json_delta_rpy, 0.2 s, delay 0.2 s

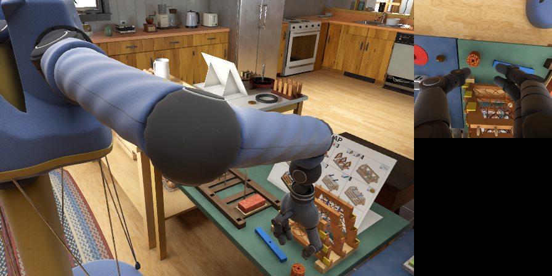R 600 -608 894, 7 2 -100, -20 98 1, 50, tips 0 -37 177, 15 35 178, -15 35 178. Camera 96 -1127 1575, 35 82 -45, 92 -39 1

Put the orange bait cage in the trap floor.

{"arm": {"position": {"x": -0.1, "y": -3.7, "z": -12.2}}}
